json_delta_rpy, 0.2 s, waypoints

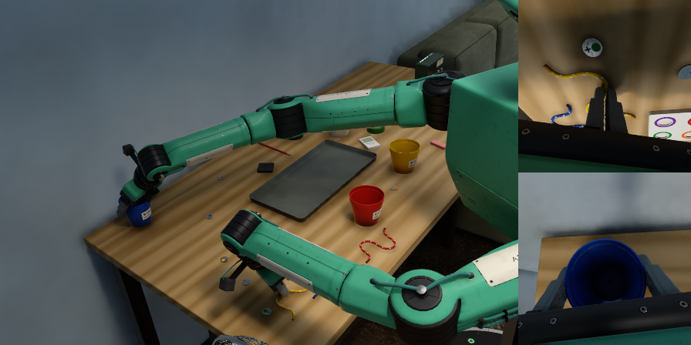R 820 -608 920, 36 -51 -78, -82 -57 -1, 85. L 570 -160 870, -33 -5 -94, 16 -99 -1, 4. Base. Camera 833 599 1680, -26 -81 -53, -92 37 -11

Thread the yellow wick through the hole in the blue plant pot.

{"right": {"position": {"x": -2.7, "y": 3.9, "z": 36.4}, "rotation": {"roll": 1.0, "pitch": 0.3, "yaw": 1.0}, "grip": 0.73}, "left": {"position": {"x": 3.2, "y": -0.6, "z": 22.9}, "rotation": {"roll": -0.1, "pitch": -0.1, "yaw": 0.0}, "grip": 0.04}, "base": {"forward": 0.1, "left": -0.1, "turn_left": 0.0}}
